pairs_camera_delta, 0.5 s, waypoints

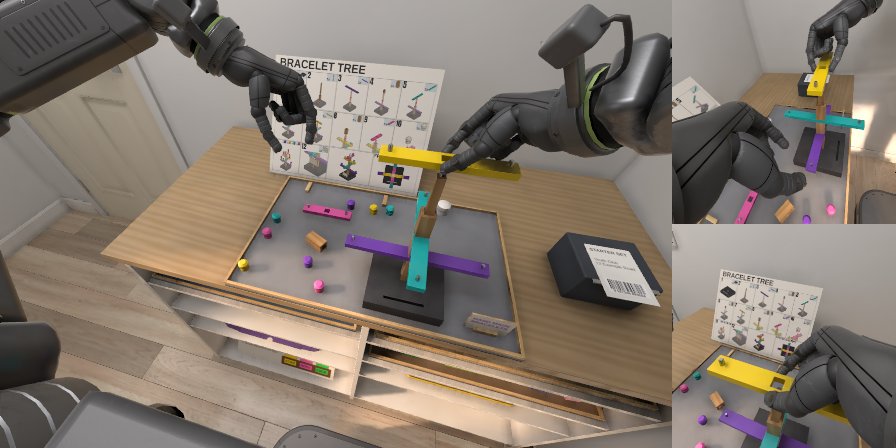R 134 -79 324, -56 43 70, 26 -72 65, 11, tips 13 23 105, 13 56 106, 6 37 54, -8 36 48, -18 35 44. L -58 -112 366, 21 92 33, -90 32 -29, 19, tips 13 -17 105, 13 -62 105, 6 -37 62, -8 -33 55, -18 -33 50. Base. Camera 493, 0 -67 -74

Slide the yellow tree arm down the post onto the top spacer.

R: position x=+1 y=+3 z=+4 rotation rx=-0.9 ry=-1.3 rz=-0.7 grip=-11 thumb thumb_x=+0 thumb_y=+6 thumb_z=-1 index index_x=+1 index_y=-7 index_z=-1 middle middle_x=+0 middle_y=+0 middle_z=+1 ring ring_x=+0 ring_y=+0 ring_z=+1 little little_x=+0 little_y=-1 little_z=+2 | L: position x=+0 y=+0 z=+0 rotation rx=+0.0 ry=-0.1 rz=-0.1 grip=+1 thumb thumb_x=+0 thumb_y=+0 thumb_z=+0 index index_x=+0 index_y=+0 index_z=+0 middle middle_x=+0 middle_y=+0 middle_z=+0 little little_x=+0 little_y=+0 little_z=+0 | base forward=+0 left=+0 turn_left=+0.0
